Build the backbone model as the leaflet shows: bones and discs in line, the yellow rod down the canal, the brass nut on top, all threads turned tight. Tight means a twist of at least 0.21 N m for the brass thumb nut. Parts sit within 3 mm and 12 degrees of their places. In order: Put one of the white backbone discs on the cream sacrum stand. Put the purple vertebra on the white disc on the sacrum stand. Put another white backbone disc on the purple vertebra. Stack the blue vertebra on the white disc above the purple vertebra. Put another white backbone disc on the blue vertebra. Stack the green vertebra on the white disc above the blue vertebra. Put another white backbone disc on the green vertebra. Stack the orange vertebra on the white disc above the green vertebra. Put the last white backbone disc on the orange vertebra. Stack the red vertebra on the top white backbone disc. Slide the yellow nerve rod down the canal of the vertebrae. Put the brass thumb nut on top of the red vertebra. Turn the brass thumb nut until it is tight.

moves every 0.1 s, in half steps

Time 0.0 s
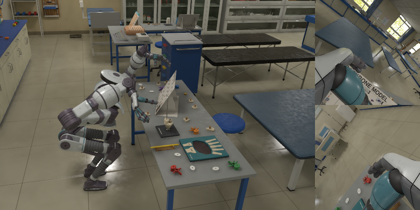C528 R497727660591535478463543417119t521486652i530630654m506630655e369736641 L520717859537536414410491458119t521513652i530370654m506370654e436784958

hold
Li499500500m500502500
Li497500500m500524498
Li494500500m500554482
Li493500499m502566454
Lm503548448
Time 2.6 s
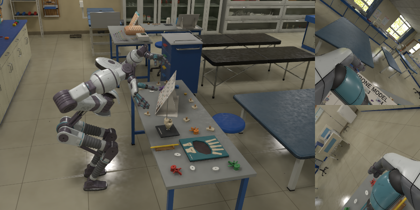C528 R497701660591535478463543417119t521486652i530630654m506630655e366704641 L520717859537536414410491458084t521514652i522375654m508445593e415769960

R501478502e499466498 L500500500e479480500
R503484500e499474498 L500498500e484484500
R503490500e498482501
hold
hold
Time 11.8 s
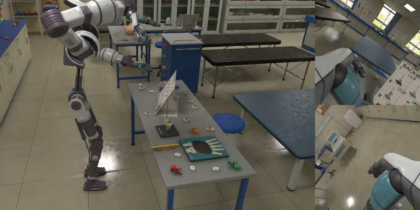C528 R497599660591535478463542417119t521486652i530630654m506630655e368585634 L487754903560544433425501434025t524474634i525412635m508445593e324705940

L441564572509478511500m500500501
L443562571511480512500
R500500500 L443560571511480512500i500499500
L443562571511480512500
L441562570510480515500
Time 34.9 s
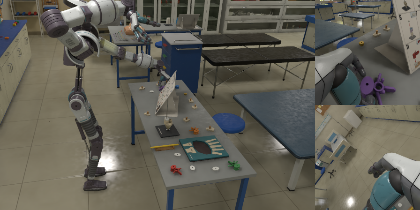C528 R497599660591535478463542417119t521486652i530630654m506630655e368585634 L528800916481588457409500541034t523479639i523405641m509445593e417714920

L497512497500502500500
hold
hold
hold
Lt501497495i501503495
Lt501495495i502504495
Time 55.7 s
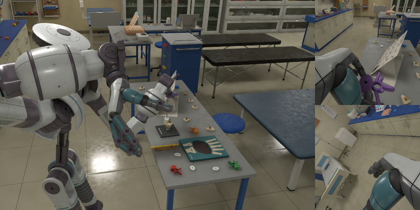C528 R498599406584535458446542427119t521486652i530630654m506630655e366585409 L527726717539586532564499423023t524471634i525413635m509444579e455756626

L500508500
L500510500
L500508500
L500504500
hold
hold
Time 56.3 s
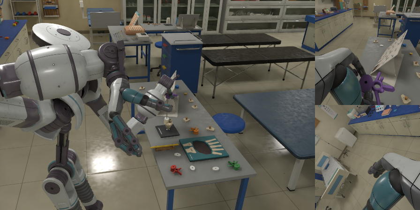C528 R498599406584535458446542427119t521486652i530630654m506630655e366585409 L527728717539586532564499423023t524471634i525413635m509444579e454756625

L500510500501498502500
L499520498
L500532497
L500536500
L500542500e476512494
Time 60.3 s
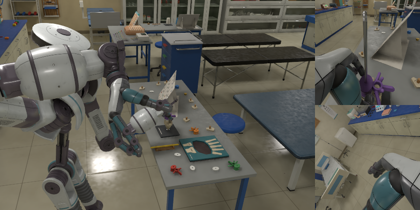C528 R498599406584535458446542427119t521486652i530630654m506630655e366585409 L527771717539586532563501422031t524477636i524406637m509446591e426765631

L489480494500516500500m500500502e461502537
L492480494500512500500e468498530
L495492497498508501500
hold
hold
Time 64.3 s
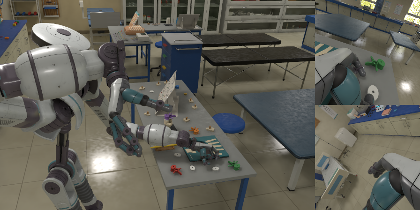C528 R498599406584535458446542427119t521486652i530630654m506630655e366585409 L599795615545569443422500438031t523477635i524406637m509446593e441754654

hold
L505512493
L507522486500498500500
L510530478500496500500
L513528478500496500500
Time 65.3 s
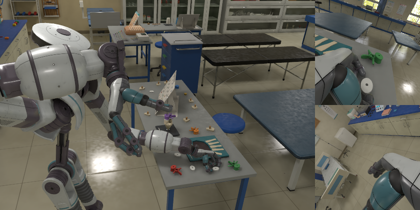C528 R498599406584535458446542427119t521486652i530630654m506630655e366585409 L603803608547569445424500435031t523477635i524406637m509446593e444757643

hold
hold
Lt500499498i500502499
Lt501495498i501505499
hold
Lt500496499i500504499
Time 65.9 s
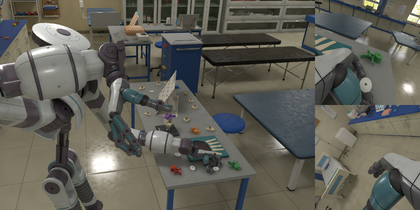C528 R498599406584535458446542427119t521486652i530630654m506630655e366585409 L603804608547569445424500435027t524474634i525409636m509446593e445757642

Li500505500
Lt500498500i500505500
Lt500497500i500505500
Lt500501500i500501499
Lt500499499i500502498m500500498
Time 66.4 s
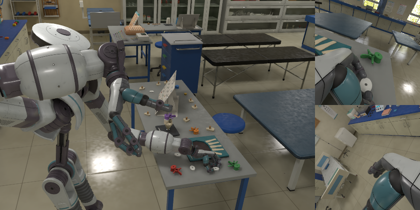C528 R498599406584535458446542427119t521486652i530630654m506630655e366585409 L603804608547569445424500435021t524471633i525415636m509446593e445757642

L500502500t501496499i501504498m500501496
Lt501494498i501505498
L500504500t501494499i501506499m500500496
Lm500500496
Lt500495499i501507499m500500496
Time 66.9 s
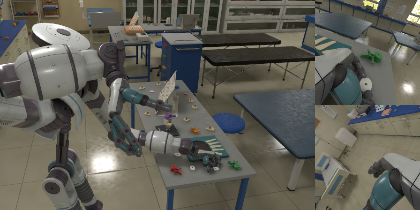C528 R498599406584535458446542427119t521486652i530630654m506630655e366585409 L604804608547569445424500435019t525470633i526415635m509446588e445757642

Lt500494499i501507498m500500496
Lt500494498m500500496
Lm500500496
Lm500500496
hold
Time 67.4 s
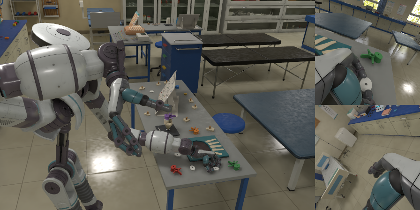C528 R498599406584535458446542427119t521486652i530630654m506630655e366585409 L603804608547569445424500435018t525469633i526415635m509446581e445757642

Lm500499498
L498492501
L498474504
L492448512500498500500t500496499i501506498m500499499
L484430524500494500500
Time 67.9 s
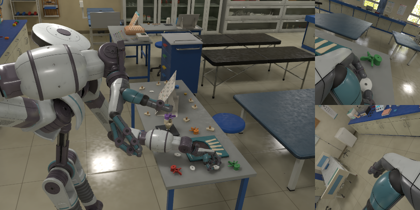C528 R498599406584535458446542427119t521486652i530630654m506630655e366585409 L603799609548569445425500434019t525469633i526415635m509445579e444757643

L472422538499484498500
L460418551499474496500t500495498i501507497e447524485
L449418560498466494500e440530470
L444420570499462493500e440530462
L443424571500460494500e446526454
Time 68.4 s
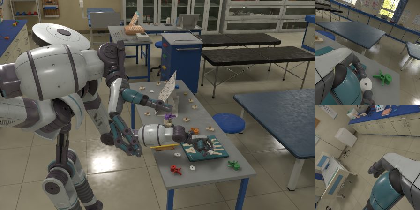C528 R498599406584535458446542427119t521486652i530630654m506630655e366585409 L593779623561566456441501419019t525469633i526415635m509444579e431762640

L442426574502460496500e456520462
L441428572500460497500e464508495
L440432574500462497500e470506505
L441430575503462497500e476506494
L438434575503462500500e482504497
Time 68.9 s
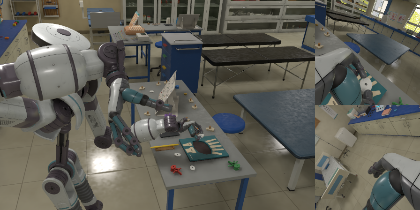C528 R498599406584535458446542427119t521486652i530630654m506630655e366585409 L580762640573564477467503406019t525469633i526415635m509444579e422765637

L438432575503462500500e489500509
L438434575503464500500e494496521
L437438576503464503500e499498511
L437436576503464503500e507498502
L437436576501464504500e513498497
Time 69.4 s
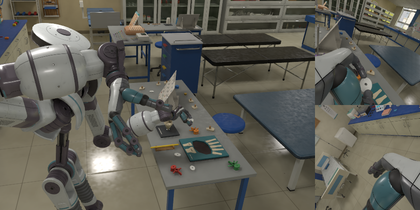C528 R498598406584535458446542427119t521486652i530630654m506630655e366585409 L563743662577564504501505400019t524469633i526415635m509444579e420765639

L435440578502464506500
L436440579502464506500
L435446581500466506500e524494506
L435448583500466506500e525494505
L432452586500464506500e530496495
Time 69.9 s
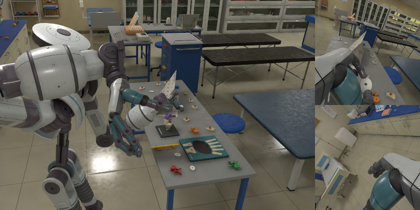C528 R498599406584535458446542427119t521486652i530630654m506630655e366585409 L546729683570567525529505404019t524469633i526415635m509444579e424764640

L432456586498464504500
L432464586495466504500
L439474585495466504500
L446486581497466503500
L458500574497470503500e521494497
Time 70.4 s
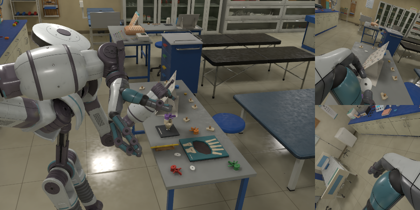C528 R498599406584535458446542427119t521486652i530630654m506630655e366585409 L530721705559569541555503416019t524469633i526415635m509444579e430762640

L473512566498478501500
L489520552498484501500
L503524537
L510516523
hold
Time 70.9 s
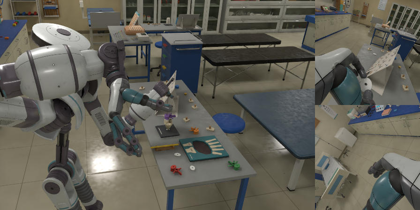C528 R498599406584535458446542427119t521486652i530630654m506630655e366585409 L527725717554570547564502423019t524469633i526415635m509444579e432762640

L503502503
hold
hold
L500500500499500498500
L500502500
L498504501500498497500
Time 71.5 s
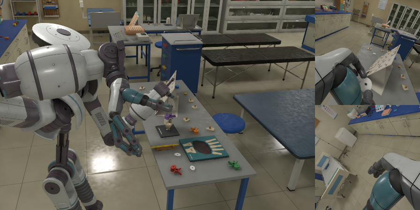C528 R498599406584535458446542427119t521486652i530630654m506630655e366585409 L527726717554570547564501423019t524469633i526415635m509444579e432762640

L498506501500498497500
L500506500499498496500
L500508500
L500510500499498498500
L498510501
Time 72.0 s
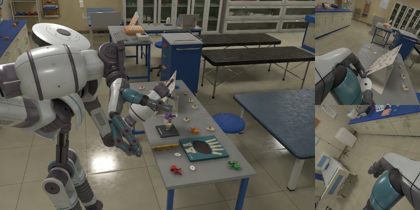C528 R498599406584535458446542427119t521486652i530630654m506630655e366585409 L527728717555569547565499424019t524469633i526415635m509444579e431762638

L501510502499498498500
L500510500
L500508500e494502502
hold
hold
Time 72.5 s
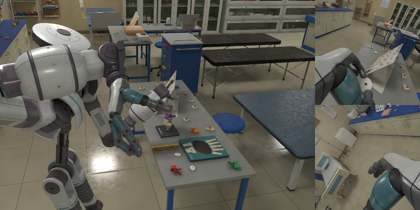C528 R498599406584535458446542427119t521486652i530630654m506630655e366585409 L527729717555569547566499425019t524469633i526415635m509444579e431763638

hold
hold
L500510500500498500500
L501520502
L501530502
L500534500
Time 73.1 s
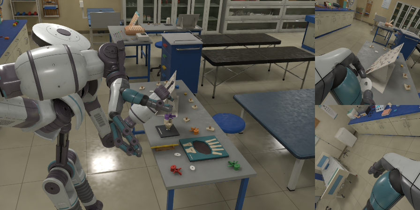C528 R498599406584535458446542427119t521486652i530630654m506630655e366585409 L527733718555569548567499425019t524469633i526415635m509444579e430763637

L500542500e475508495
L500546500e465504515
L500546500e459502533
L500544500e464502523
L500548500500500500500e473504505
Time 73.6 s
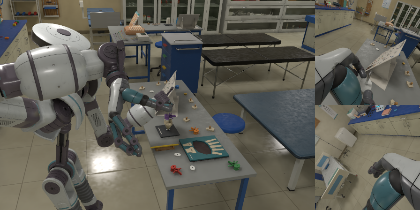C528 R498599406584535458446542427119t521486652i530630654m506630655e366585409 L527742718555569548567499425019t524469633i526415635m509444579e422764640

L500546500e479504491
L500544500e482506489
L500546500e482506489
L500546500e482504495
L500544500e477500510
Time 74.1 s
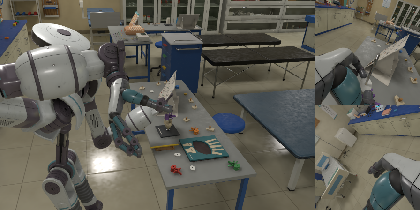C528 R498599406584535458446542427119t521486652i530630654m506630655e366585409 L527755718555569548567499426019t524469633i526415635m509444579e417766638

L500544500e479500513
L500540500e482500507
L500534500e485500507
L500528500e486498515
L500524500e488498513
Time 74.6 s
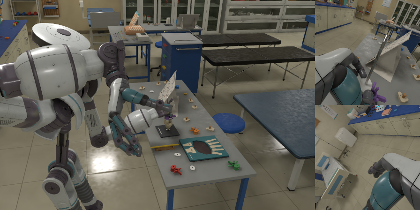C528 R498599406584535458446542427119t521486652i530630654m506630655e366585409 L527764718555569548567499426019t524469633i526415635m509444579e412765641

L500518500
L500510500
hold
hold
hold
hold
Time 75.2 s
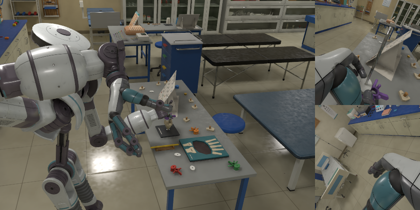C528 R498599406584535458446542427119t521486652i530630654m506630655e366585409 L527767718555569548567499425019t524469633i526415635m509444579e411765641

Lt500497499i501504499
L500500500t500499500i500501500
Lt500501500i500499500
hold
Lt500502500i500499500
Lt500502500
Lt500506500i499495500m500500501
Lt499508503i498492502m500501506
Lt500505502i499494501m500502509
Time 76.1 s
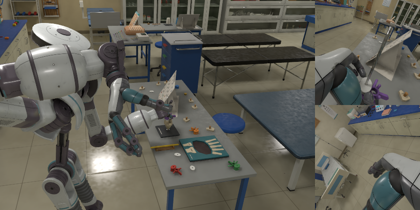C528 R498599406584535458446542427119t521486652i530630654m506630655e366585409 L527767718555569548567499425027t524474633i525410636m509444579e411765641

Lm500502509
L499496498m500500507
L495492497m500499505
L491488492
L487486488m500500502
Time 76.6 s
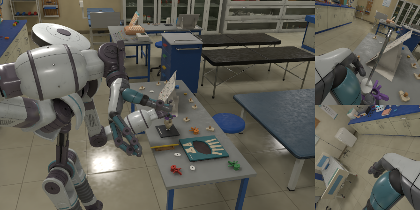C528 R498599406584535458446542427119t521486652i530630654m506630655e366585409 L527766717555569548567499425032t524478635i524406637m509446591e411766641

L488486489
Lm500500501
hold
hold
hold
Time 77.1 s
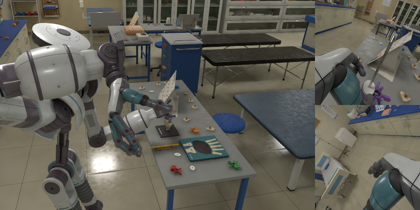C528 R498599406584535458446542427119t521486652i530630654m506630655e366585409 L525764716555569548567499425032t524478635i524406637m509446593e410766640

L488492486t499501502i499500502
L472482474
L460466463e470504489
L457450463500504500500e469502498
L462426469498514504500e468498518
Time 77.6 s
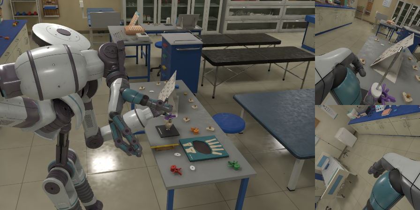C528 R498599406584535458446542427119t521486652i530630654m506630655e366585409 L519759710555569548566499425033t523479637i524406639m509446593e404767638

L470412481497528505500e469492538
L483404496497536508500e477484559
L494410508498540510500e487478570
L503416516498540510500e495472576
L510426518498540510500e496470578
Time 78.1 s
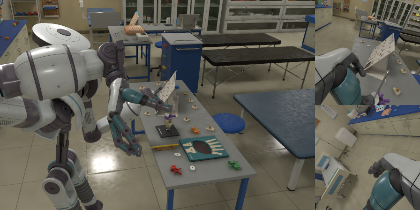C528 R498599406584535458446542427119t521486652i530630654m506630655e366585409 L515736707561574529542501409033t523479637i524406639m509446593e399763652

L511434519501540510500
L513440521501540510500
L513448521502540509500
L516452521504540507500e488464569
L516458521505540509500
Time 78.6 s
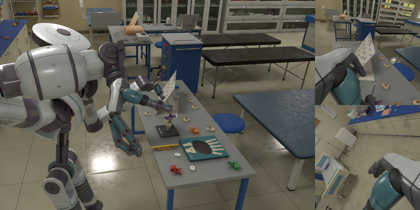C528 R498599406584535458446542427119t521486652i530630654m506630655e366585409 L518723711561579509509504401033t523479637i524406639m509446593e398754670

L516462521505540509500
L514466519505540506500
L514470519505540506500
L514472519507540505500
L516476518505540503500e481460548
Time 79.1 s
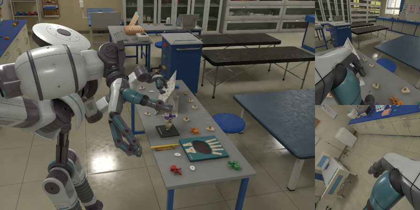C528 R498599406584535458446542427119t521486652i530630654m506630655e366585409 L522714715555583493475509404033t523479637i524406639m509446593e395745684

L516482518505540503500
L516482518505540503500
L514484517505540503500
L516486515505540503500
L516488515504540502500
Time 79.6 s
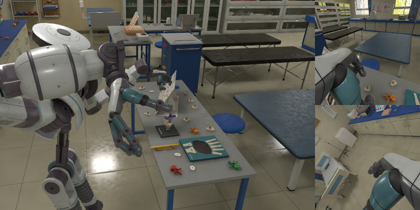C528 R498599406584535458446542427119t521486652i530630654m506630655e366585409 L525710718547586480443512419033t523479637i524406639m509446593e392735695

L517490514504540502500
L517492514504540502500
L519492515504540502500
L519496515504540502500
L519498513503540500500
